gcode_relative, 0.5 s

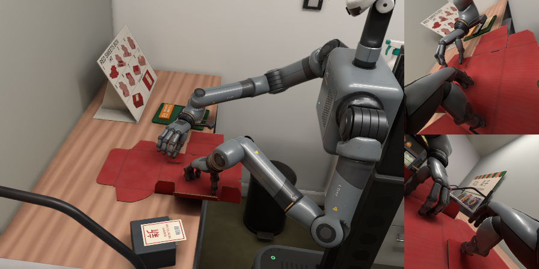R 610 1 47, 23 63 -74, 25 70 67, 49, tips 17 15 124, 27 80 125, 6 80 124, -16 80 121. L 474 102 18, 2 0 -100, -73 68 -1, 79, tips 17 2 123, 28 -92 125, 6 -94 124, -17 -95 121. Base. Camera 389 1146 931, 8 -82 -56, -99 -14 6

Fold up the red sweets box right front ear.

T1 G91 G1 X26.1 Y-56.1 Z70.4 A2.9 B-1.5 C-2.9 S50.6
T1 M100 (thumb) 0.1 1.4 0.0
T2 G91 G1 X0.0 Y0.0 Z0.0 A0.0 B0.0 C0.0 S77.2
M100 (base) -0.1 0.0 0.0
